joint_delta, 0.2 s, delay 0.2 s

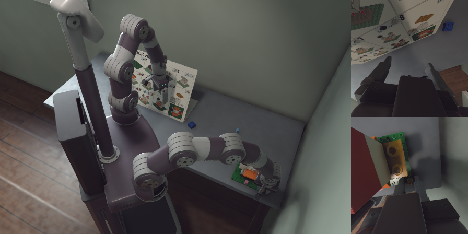R joints 13 48 39 55 19 32 -71, 560 -262 27, 16 14 -98, 68 -74 1, 28. L joints 35 2 29 126 0 24 -28, 266 335 171, -1 -1 -100, 14 -99 1, 94. Torso joints 669. Base. Camera -37 -728 1252, 23 62 -75, 94 -34 0

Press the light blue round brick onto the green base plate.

R506469509521501502493499 L465501502501500496540460 B500500500
